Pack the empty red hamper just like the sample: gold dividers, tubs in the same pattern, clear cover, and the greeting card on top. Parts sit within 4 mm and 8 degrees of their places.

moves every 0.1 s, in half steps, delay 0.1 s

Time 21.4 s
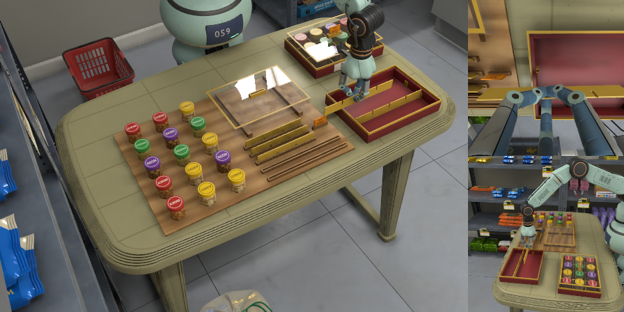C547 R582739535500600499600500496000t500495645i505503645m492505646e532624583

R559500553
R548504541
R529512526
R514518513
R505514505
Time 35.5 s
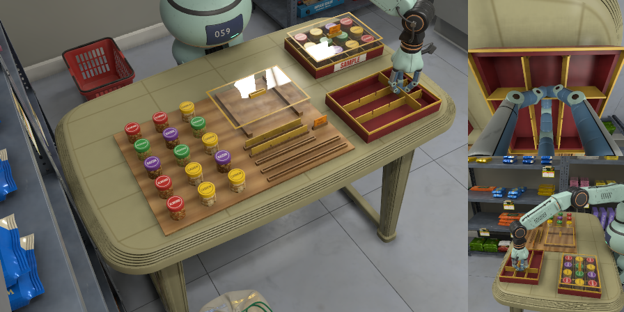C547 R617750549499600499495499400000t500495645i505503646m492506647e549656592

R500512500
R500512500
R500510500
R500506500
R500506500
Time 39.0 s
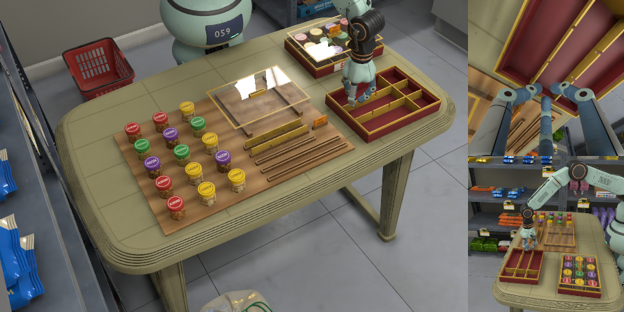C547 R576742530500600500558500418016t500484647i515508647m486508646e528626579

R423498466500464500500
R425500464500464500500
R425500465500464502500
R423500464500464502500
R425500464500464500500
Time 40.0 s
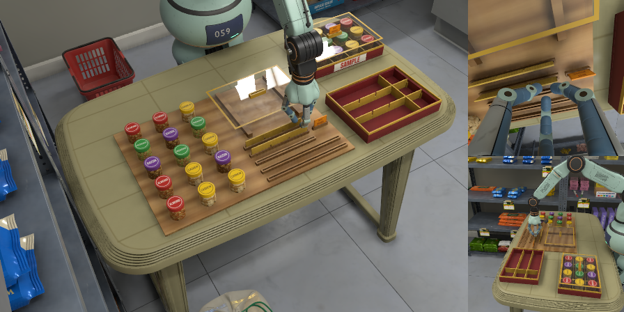C547 R534743511500600500596500474016t500484647i515508647m486508646e507620568

R448500476500476502500
R461500483500482500500
R470500487500486500500
R482500492500492500500
R493500496
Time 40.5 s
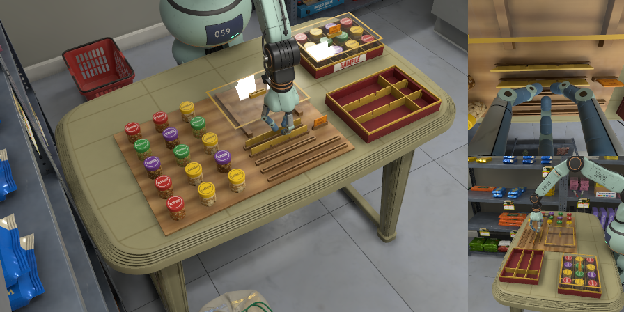C547 R521742504500600500600500495016t500484647i515508647m486508646e500621564

hold
hold
hold
hold
R500520500
R500540500
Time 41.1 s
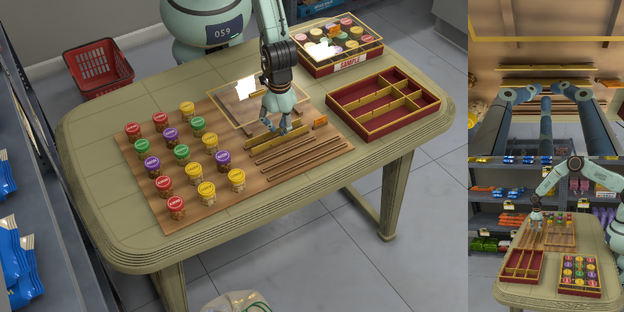C547 R520743504500600500600500496016t500484647i515508647m486508646e499621564

R500542500
R500532500
R500520500
hold
hold
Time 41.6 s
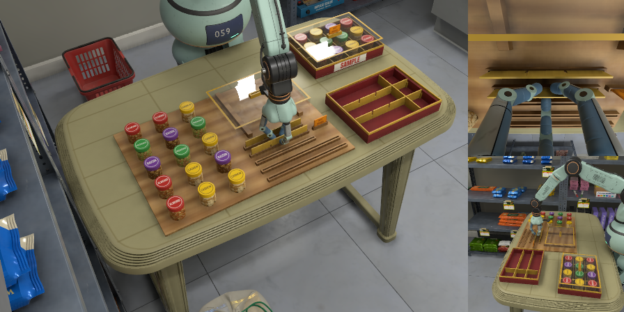C547 R520751504500600500600500496016t500484647i515508647m486508646e500627562

Rt500506500i496498500m504498500
hold
Rt500506500i496498500m504498500
Rt500506500i496497500m504497500
Rt500506500i496497500m504497500
Rt500500499i496497500m500500499
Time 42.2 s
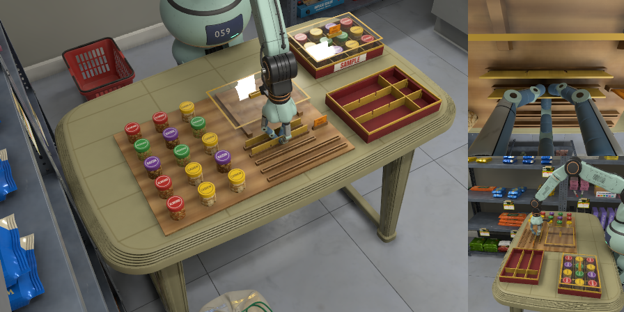C547 R520751504500600500600500496006t500490647i510506647m490506647e500627562

Ri495497500m500500499
Rt500504498i498499499m503498498
Rt500517492i485492489m519489489
Rt500528483i472484474m532481475
Rt500533475i464480462m538477462
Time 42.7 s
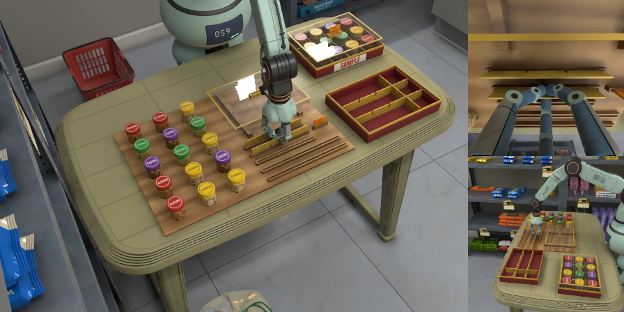C547 R520751504500600500600500496000t500494646i506504646m491506647e500627562

Ri465480464
Ri466480464
Rt500530477
hold
R500496500
R500478500
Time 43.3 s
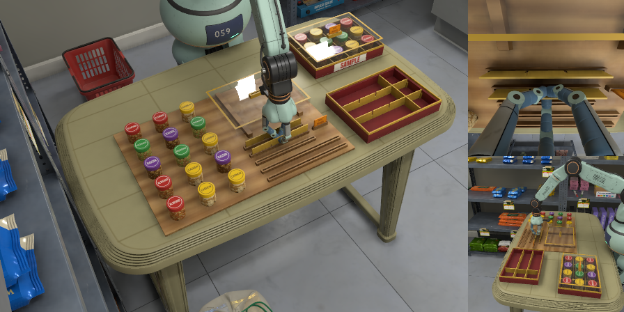C547 R520751504500600500600500496000t500495646i505503645m492506646e500627562

R503456503
R519444510500510500500
R540446519500522500500t500531476m536477463
R556468525500530500500
R565490529500534502500
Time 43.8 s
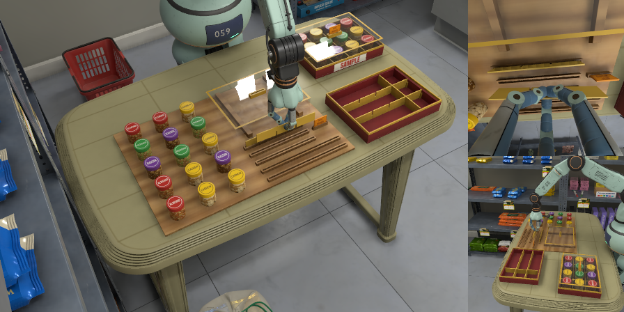C547 R528739508500600500598500482000t500495646i505503645m492506646e503618567

R567500528500536502500
R568500530500536500500
R566500531500536498500
R565500529500536498500
R565500529502536500500
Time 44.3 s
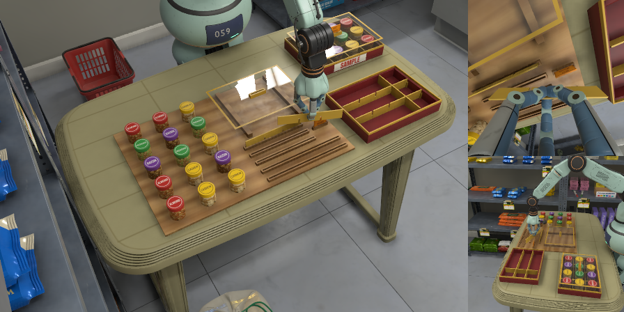C547 R546739516500600499586500449000t500496646i505503645m492506646e513619572

R563500529502536500500
R566500531500536500500
R568500532500536500500
R568500530500534498500
R568500530500536498500
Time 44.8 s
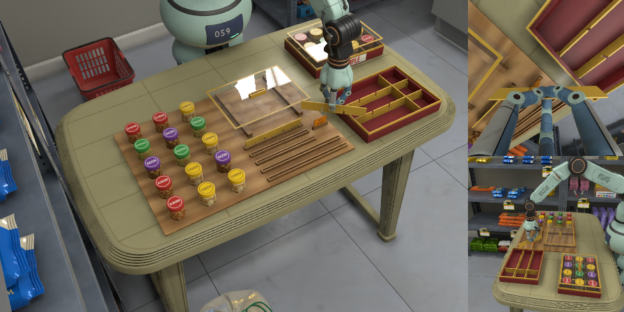C547 R565739524500600500564500423000t500496646i505503645m492506646e522621576

R565500529500536500500
R566502531500536500500
R566500531500536500500
R568500530500536500500
R567500528500536498500
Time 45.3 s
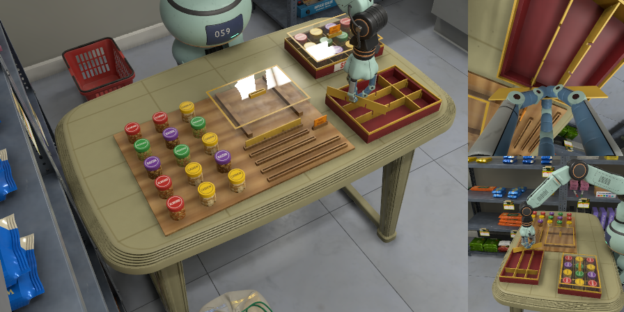C547 R583739532499600500534500406000t500496646i505503645m492506646e531627581

R565502529500536498500
R561500528500534500500
R558500526500532500500
R551502522500528498500
R540506519500522498500
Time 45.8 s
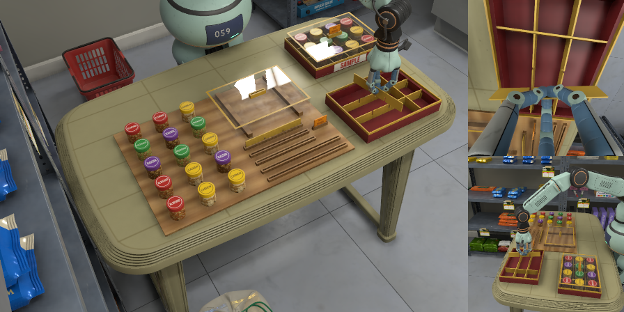C547 R598739539500600500505500400000t500496646i505503645m492506646e538633585

R526512512500514500500
R512520507500506500500
R502514501
R500506500
hold
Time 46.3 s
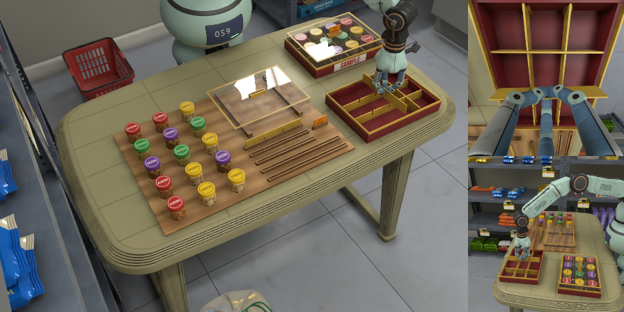C547 R603743542500600500497500400000t500496646i505503645m492506646e541638587

hold
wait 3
R500502500500504500500
R502504501500506502500
R503506503500506502500
hold
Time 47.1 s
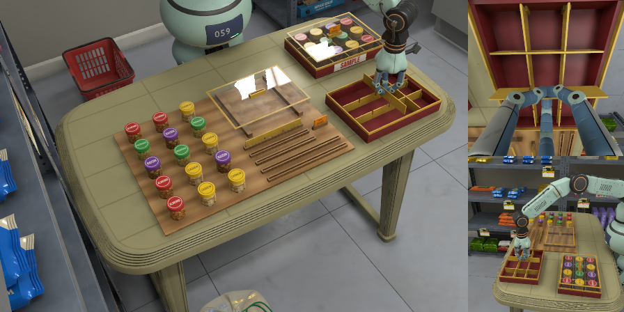C547 R603743542499600500494500400000t500496646i505503645m492506646e541639587

R498506500
R498508500
R500512500
R500512500
R500512500
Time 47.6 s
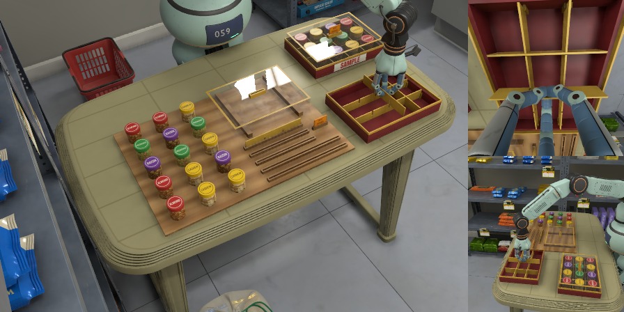C547 R603745542499600500493500400000t500496646i505503645m492506646e542640586

R500510500
R500510500
R500510500
R500512500
R500512500
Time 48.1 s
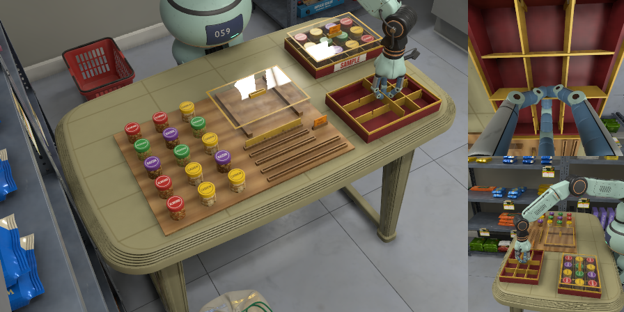C547 R603749542499600500493500400000t500496646i505503645m492506646e542643586

R500512500
R500510500
R500510500
R500510500
R500512500
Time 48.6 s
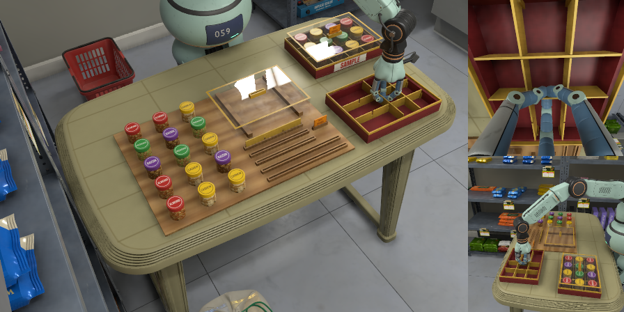C547 R603752542499600500493500400000t500496646i505503645m492506646e543645586

hold
R500504500
hold
hold
R500500500
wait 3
Rt500523485i474485478m528482477
Rt500507496i491495495m509494495
Rt500498500i501501500m499500500
Rt500496500i503502500m497501500
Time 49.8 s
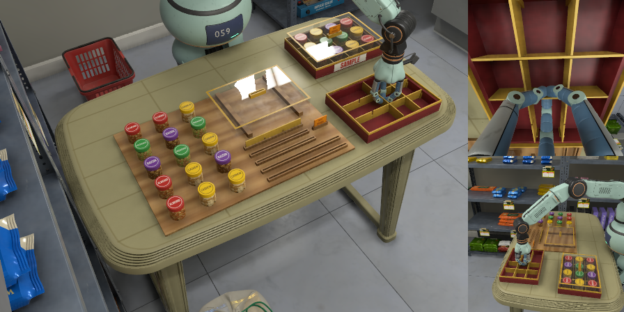C547 R603752542499600500493500400000t500494646i506504646m491507647e543646586

Rt500493499i505504499m496502499
R500502500t500491500i506504500m494503499
Rt500492500i506504501m494502500
Rt500496501m498500501
R502494500m501499501
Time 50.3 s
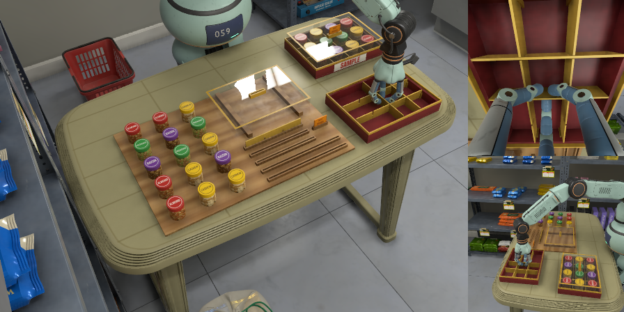C547 R603752542499600500493500400014t500485646i511507645m485509646e543646586

R500478498i504502502
R493460498500498500500
R475454492500488500500i501500501
R455460485502476500500i499499500
R439476479502468500500
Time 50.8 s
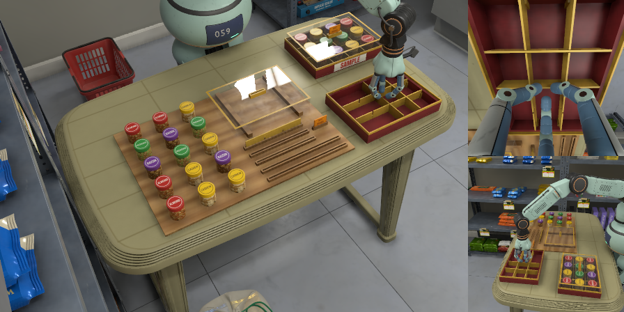C547 R601745541499600500497500400017t500484647i515509647m486508647e541639586

R432492476500464500500
R432500476500464502500
R432500476500464502500
R432500476500464500500
R430500475500462500500
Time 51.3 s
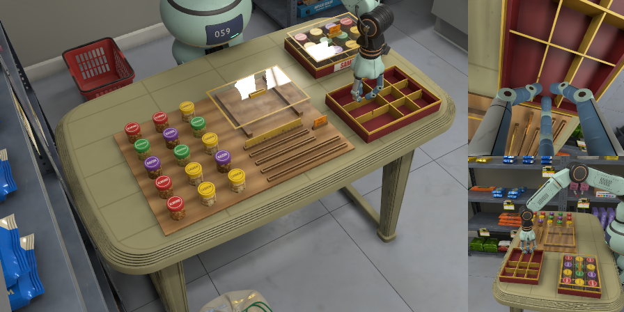C547 R581742534500600500533500406016t500484647i514508647m486508647e530625581

R430500477500464500500
R432500476500464500500
R432500476500464502500
R430500477500462502500
R430498477500462500500
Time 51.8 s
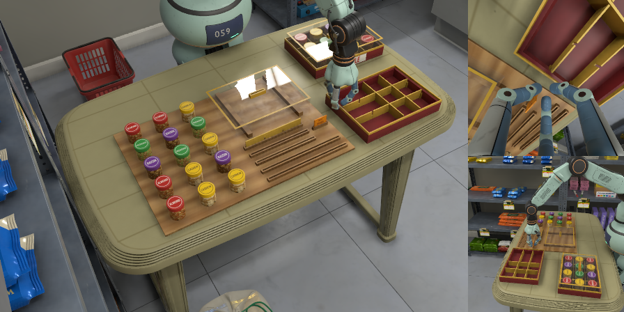C547 R564742528500600500561500420016t500484647i514508647m486508647e522621577

R431498474500464500500
R430500477502464501500
R430500477500462500500
R434500476500464500500
R430500477500464502500
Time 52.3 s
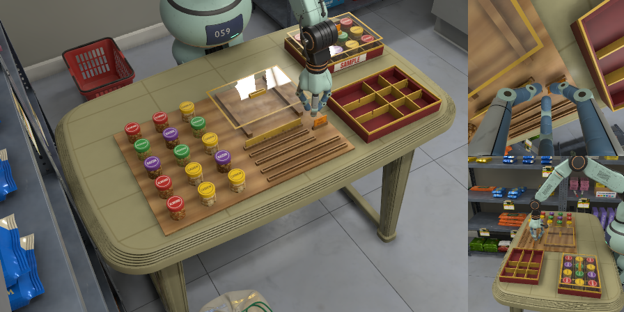C547 R542742521500600500586500450016t500484647i514508647m486508647e511616572

R432500476500464500500
R431500474500462500500
R434500476500464500500
R439500479500468500500
R450500482500474500500
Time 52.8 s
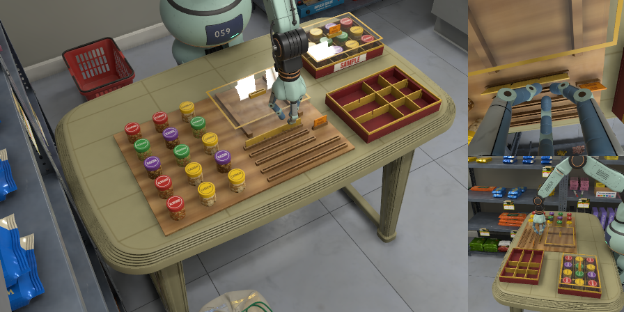C547 R526742515500600500598500479016t500484647i514508647m486508647e503615569

R460504488500478500500
R473514492499486502500
R486520495499494502500
R495512497500498500500
hold
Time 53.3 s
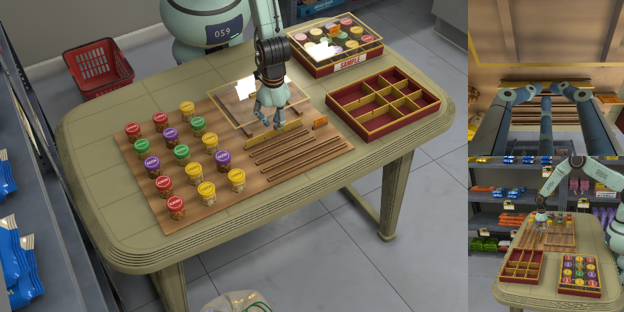C547 R516745512500600500600500496016t500484647i514508647m486508647e498617566

R500500500
hold
hold
R500514500
R500528502
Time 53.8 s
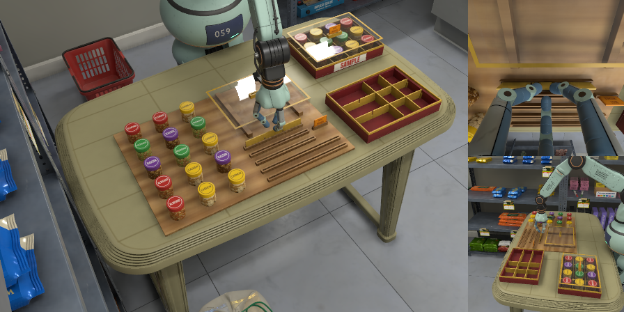C547 R516746512500600500600500496016t500484647i514508647m486508647e498618565

R500530500
R500524500
R500512500
hold
hold
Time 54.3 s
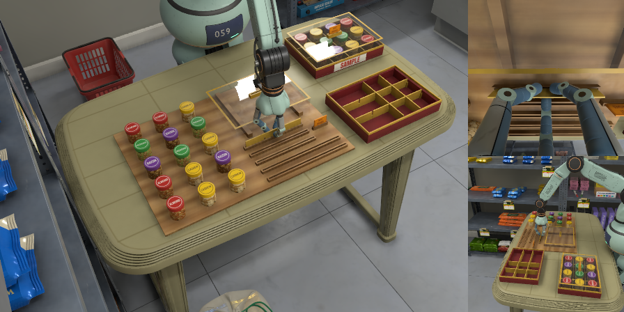C547 R516751512500600500600500496016t500484647i514508647m486508647e499621564

Rt500505500i495497500m505497500
hold
Rt500505500i495497500m505497500
Rt500505500i495497500m505496500
Rt500505499i494497499m501499499
Rt500502499i497499498m503498498
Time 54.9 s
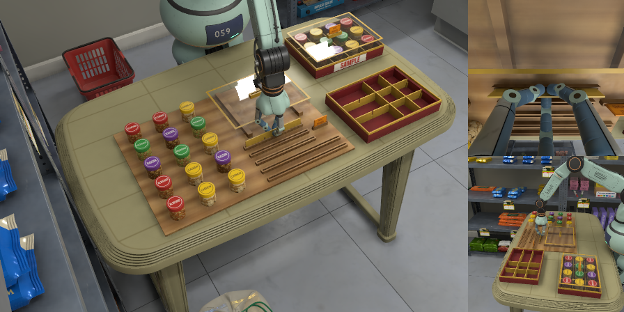C547 R516751512500600500600500496005t500490647i509504648m490506648e499621564

Rt500512492i483491488m519489487
Rt500523484i471484474m532481472
Rt500529478i464481464m539478461
Ri466482465
Rt500527480i466481465m537479463
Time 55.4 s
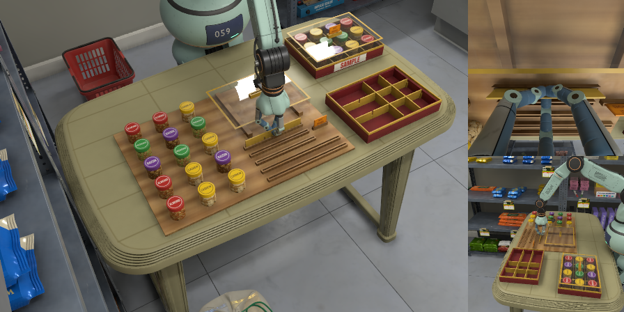C547 R516751512500600500600500496000t500493645i505502645m492505646e499621564

hold
hold
R500476500
R502450501t500527479
R514428505500508500500
R529420509500518500500
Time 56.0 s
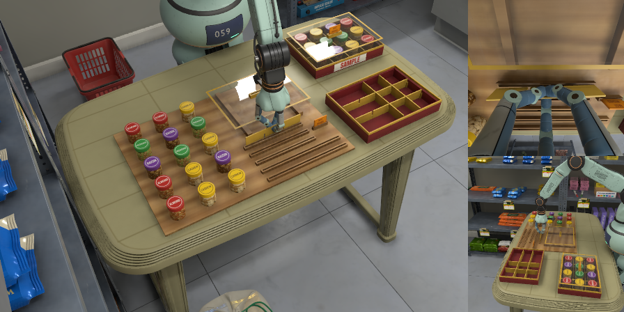C547 R516744512500600500600500495000t500493645i505502645m492505646e499614567

R545444513500528500500
R556474517500534502500
R558492516502536501500
R560498518502538500500
R560502518500536500500
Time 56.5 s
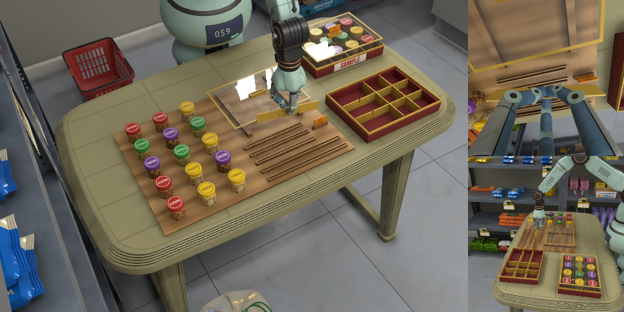C547 R530734516499600500594501466000t500494644i505502645m493505646e505611573

R562500517500536500500
R561500520500538498500
R558502518500538498500
R558502518500536500500
R560500518500536500500
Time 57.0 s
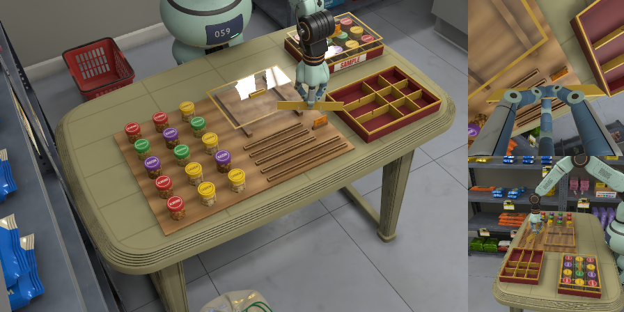C547 R547734521500600500576500435000t500494644i505502645m493505646e513613575

R560498518500538500500
R559500520500538500500
R558502518500536498500
R562500517500538498500
R560500518500538500500
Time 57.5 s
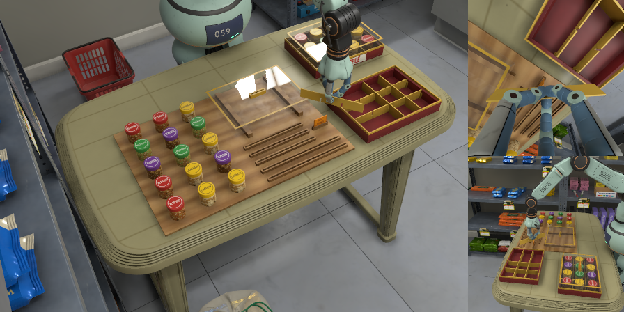C547 R563734526500600500549500413000t500494644i505502645m493505646e521617578

R561500520500536500500
R558500518500536500500
R558502518500538500500
R558502518500536498500
R553506515500532498500
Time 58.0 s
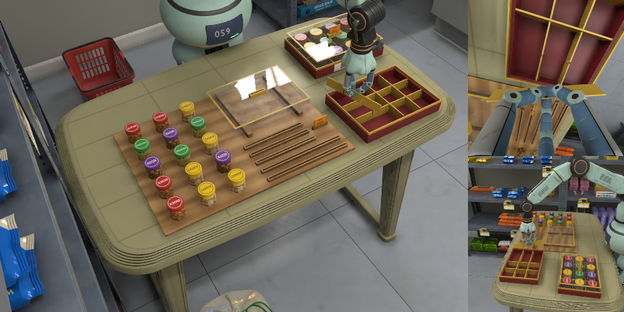C547 R578734531499600500518501402000t500494644i505502645m493505646e528622581

R542520512500526500500
R532536510500520500500
R516538506
R505532503500504498500
R502516500
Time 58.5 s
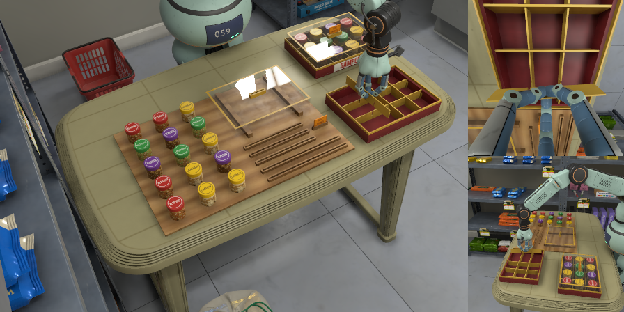C547 R589740534500600501497501400000t500494644i505502645m493505646e534631582

hold
hold
hold
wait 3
R500502500498502500500
R500506502494508500500
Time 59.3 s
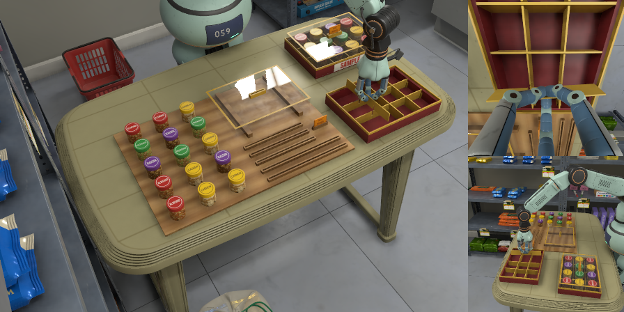C547 R589743534500600500496500400000t500494644i505502645m493505646e534632582

R500508502494510500500
hold
R500504500
R500508500
R500512500
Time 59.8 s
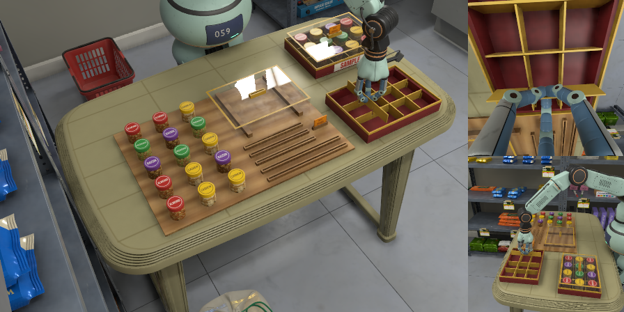C547 R589744534500600497491497400000t500494644i505502645m493505646e535631582

R500512500
R500510500
R500510500
R500512500
R500512500
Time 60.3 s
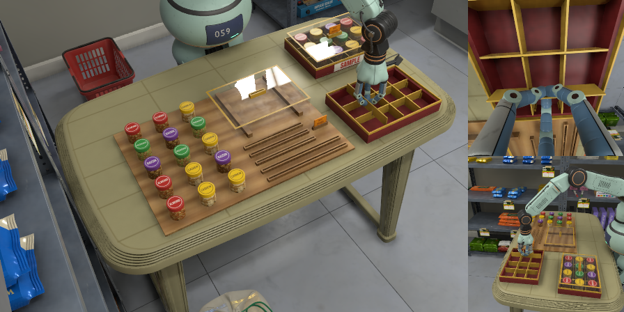C547 R589748534500600497491497400000t500494644i505502645m493505646e535634582

R500510500
R500510500
R500512500
R500512500
R500512500
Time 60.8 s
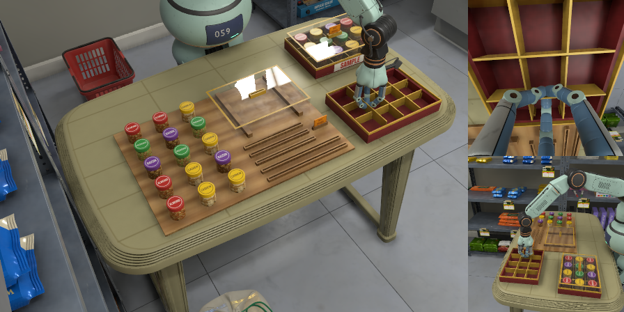C547 R589751534500600497491497400000t500494644i505502645m493505646e536636581

R500510500
R500510500
R500508500
hold
hold
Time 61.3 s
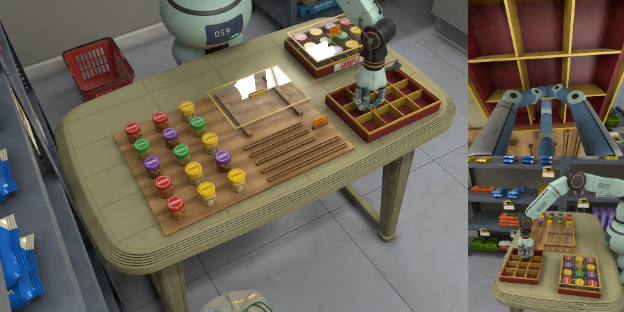C547 R589752534500600497491497400000t500494644i505502645m493505646e536637581

R500500500
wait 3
Rt500520487i474486478m528483477
Rt500506497i491495495m509495495
Rt500498500i501501500m499500500
Rt500496500i503502500m497502500
Rt500495499i505503499m497502499
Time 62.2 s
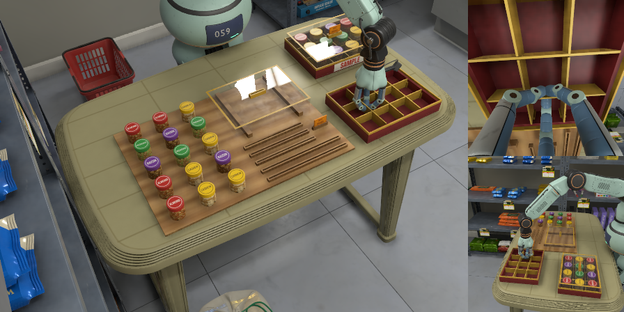C547 R589752534500600497491497400002t500491645i507502646m491506647e536637581

Rt500497499i504503500
Rt500499500m498501500
Rt500499501i503503501
R500496500m498501500
R500478500
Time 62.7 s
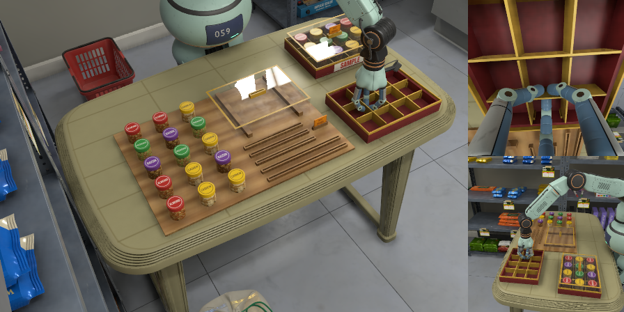C547 R589752534500600497491497400010t500487645i511505645m488508646e536637581

R495458497t500492501i509506501m493504500
R477440489t500479501i518511501m483509501
R453438477t500478501i518511501m482509501
R427460465
R413488458502498501500
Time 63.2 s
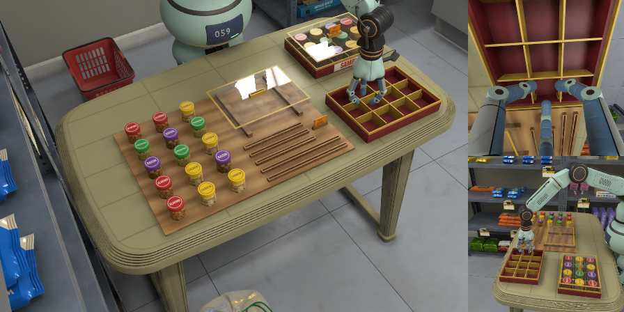C547 R582739530501600497491497400048t500467646i528516647m472516647e529625580

R405498452
R406500454
R403498453
R404500454
R406500454500498502500
